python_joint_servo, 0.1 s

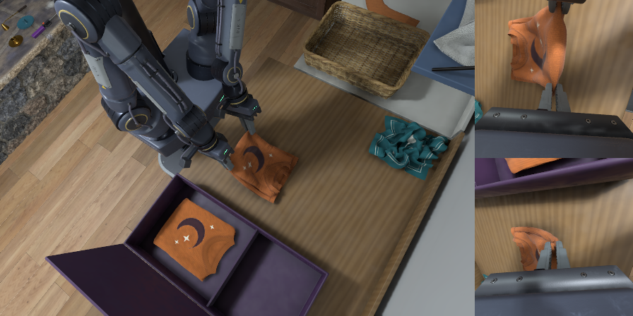R joints -69 32 -62 137 22 10 79, 368 -156 84, 36 -1 -93, -93 -3 -36, 9. L joints -30 33 13 127 -74 29 16, 359 -18 84, 36 -17 -92, -93 -4 -36, 7. Torso joints 461. Base. Camera 668 -343 944, -31 24 -92, 81 57 -13
right.servo_j([-1.203, 0.553, -1.087, 2.395, 0.376, 0.175, 1.372])
right.gripper.move(0.009)
left.servo_j([-0.524, 0.582, 0.227, 2.223, -1.287, 0.504, 0.273])
left.gripper.move(0.007)
torso.move(0.461)
base.move(0.000, 0.000, 0.000)

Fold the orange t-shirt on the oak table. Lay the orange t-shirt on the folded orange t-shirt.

right.servo_j([-1.283, 0.561, -1.199, 2.305, 0.345, 0.360, 1.397])
right.gripper.move(0.006)
left.servo_j([-0.415, 0.547, 0.331, 2.144, -1.044, 0.586, -0.015])
left.gripper.move(0.005)
